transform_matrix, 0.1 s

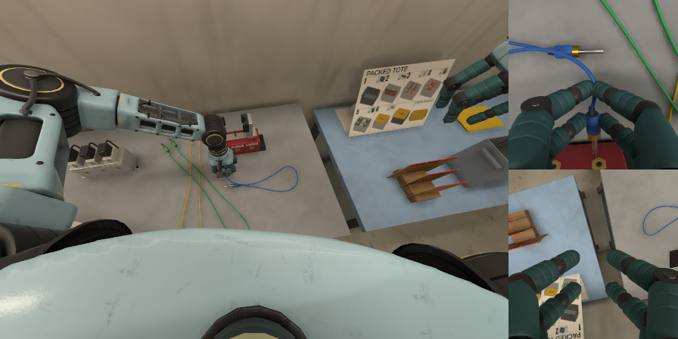R 381 -361 1269, 0 0 -100, 0 100 0, 24, tips 19 -20 131, 19 20 131, -19 20 131, -19 -20 131. L 390 137 908, -7 -1 -100, -15 99 0, 0, tips 18 4 131, 19 -6 131, -19 -13 130, -19 12 130. Base. Camera 115 3 1509, 43 3 -90, 7 -100 0
right matrix: -1.000 0.000 -0.003 0.381 0.000 1.000 0.000 -0.361 0.003 0.000 -1.000 1.269; gripper: 0.024; thumb: 0.019 -0.020 0.131; index: 0.019 0.020 0.131; middle: -0.019 0.020 0.131; ring: -0.019 -0.020 0.131
left matrix: -0.986 -0.153 -0.069 0.390 -0.153 0.988 -0.012 0.137 0.070 -0.002 -0.998 0.908; gripper: 0.000; thumb: 0.018 0.004 0.131; index: 0.019 -0.006 0.131; middle: -0.019 -0.013 0.130; ring: -0.019 0.012 0.130
base: 0.000 0.000 0.000

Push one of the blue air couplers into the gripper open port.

right matrix: -1.000 0.000 -0.002 0.380 0.000 1.000 0.000 -0.361 0.002 0.000 -1.000 1.269; thumb: 0.019 -0.019 0.130; index: 0.019 0.021 0.131; middle: -0.019 0.021 0.131
left matrix: -0.986 -0.153 -0.069 0.392 -0.153 0.988 -0.012 0.137 0.070 -0.002 -0.998 0.908; thumb: 0.018 -0.025 0.110; index: 0.019 0.035 0.096; middle: -0.019 0.027 0.100; ring: -0.019 -0.028 0.100
